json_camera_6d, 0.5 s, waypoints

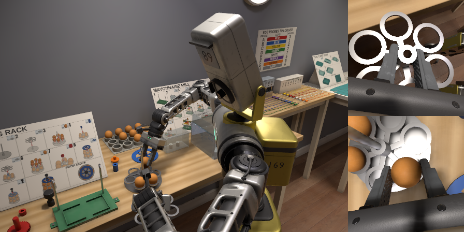R -127 201 1184, -33 94 5, -72 -29 63, 41. L -64 294 882, 2 34 94, 100 2 -3, 23. Base. Camera 1617, 0 -91 -41
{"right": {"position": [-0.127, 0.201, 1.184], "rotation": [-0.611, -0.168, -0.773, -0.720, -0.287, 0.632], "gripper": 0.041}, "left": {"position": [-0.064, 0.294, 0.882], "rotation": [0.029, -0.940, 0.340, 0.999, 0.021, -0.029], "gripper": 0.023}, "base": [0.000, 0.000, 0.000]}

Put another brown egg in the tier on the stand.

{"right": {"position": [-0.127, 0.222, 1.193], "rotation": [-0.613, -0.171, -0.771, -0.717, -0.289, 0.634], "gripper": 0.036}, "left": {"position": [-0.064, 0.293, 0.882], "rotation": [0.030, -0.940, 0.339, 0.999, 0.021, -0.028], "gripper": 0.000}, "base": [0.000, 0.000, 0.000]}
